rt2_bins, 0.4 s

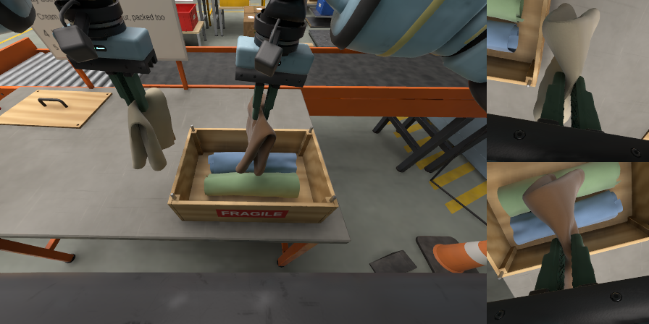R 487 -35 259, 0 10 -100, 2 99 10, 9. L 493 208 276, 0 7 -100, 1 100 7, 9. Base. Head 0 53. Camera 196 0 479, 60 0 -80, 0 -100 0

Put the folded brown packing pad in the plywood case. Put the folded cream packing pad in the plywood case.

0 127 134 102 146 128 128 240 128 128 128 128 128 128 241 128 128 128 128 128
